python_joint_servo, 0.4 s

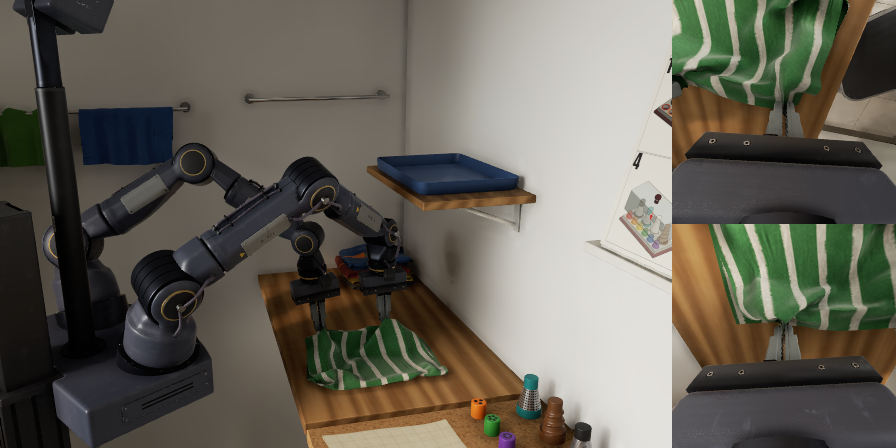R joints 10 55 5 67 -31 56 133, 610 -284 80, 5 -3 -100, -84 55 -6, 3. L joints -42 72 2 66 -23 51 -61, 471 -194 77, 9 -6 -99, -87 48 -11, 4. Torso joints 587. Base. Camera -508 -1202 729, 69 67 -27, 69 -72 -1
right.servo_j([0.173, 0.953, 0.090, 1.175, -0.544, 0.984, 2.317])
right.gripper.move(0.003)
left.servo_j([-0.728, 1.255, 0.035, 1.160, -0.401, 0.898, -1.072])
left.gripper.move(0.004)
torso.move(0.587)
base.move(0.000, 0.000, 0.000)

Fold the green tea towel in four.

right.servo_j([0.183, 1.016, 0.113, 1.119, -0.547, 1.003, 2.316])
right.gripper.move(0.001)
left.servo_j([-0.682, 1.320, 0.045, 1.097, -0.401, 0.946, -1.137])
left.gripper.move(0.002)
